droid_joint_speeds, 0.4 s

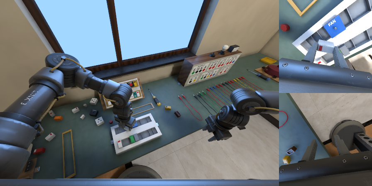R joints 95 63 -121 132 -68 -16 59, 342 -386 121, 0 0 -100, -99 -11 0, 50. L joints 89 8 -116 114 -66 -11 -14, 396 80 94, 0 0 -100, -46 -89 0, 43. Torso joints 791. Base. Head 0 48. Camera 129 0 706, 67 0 -74, 0 -100 0

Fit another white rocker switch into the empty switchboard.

[0.00, -0.01, 0.00, 0.00, 0.00, 0.00, 0.01, 0.55, 0.03, -0.77, 0.00, -0.74, 0.08, 0.35, -1.08, 0.65, 0.001, 0.000, 0.000, 0.000, 0.00, 0.00]
